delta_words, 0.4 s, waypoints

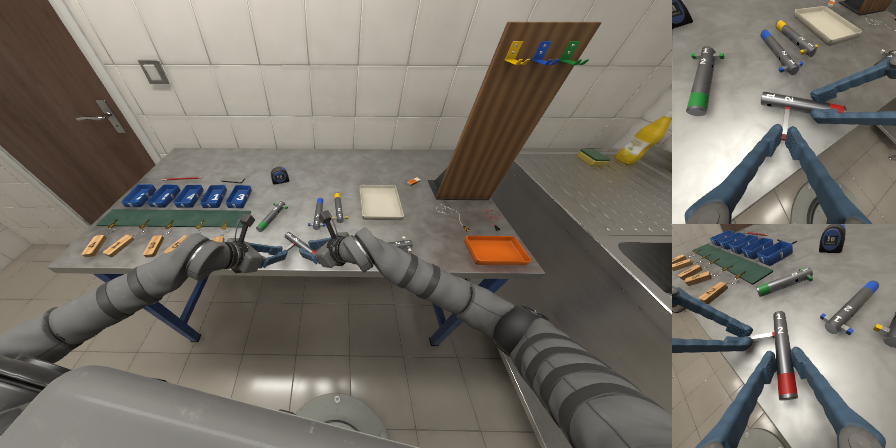R -85 556 429, -59 64 50, 64 0 76, 24. L -172 557 414, 46 69 55, 77 0 -64, 6. Head 11 46. Camera 578, 0 72 69, 100 0 0

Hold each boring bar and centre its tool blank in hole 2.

R right 0 tipaway 0 close 11 L right 19 away 23 close 6 E500500
